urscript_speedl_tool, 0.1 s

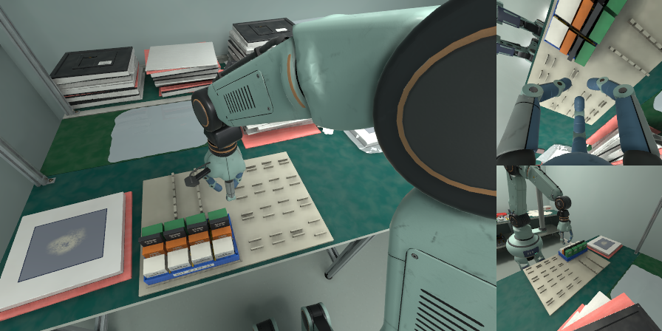R -55 480 336, -1 100 -1, -28 1 96, 29, tips 0 -23 147, 19 12 147, -19 11 146. Base. Camera 1437, 0 75 66, 100 0 0

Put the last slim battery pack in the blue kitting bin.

speedl(in_tool([0.000, 0.000, 0.000, 0.00, 0.00, 0.00]), a=5)
rq_move(203)
set_thumb([0.000, 0.000, 0.000])
set_index([0.000, 0.000, 0.000])
set_middle([0.000, 0.000, 0.000])
set_base([0.000, 0.000, 0.00])
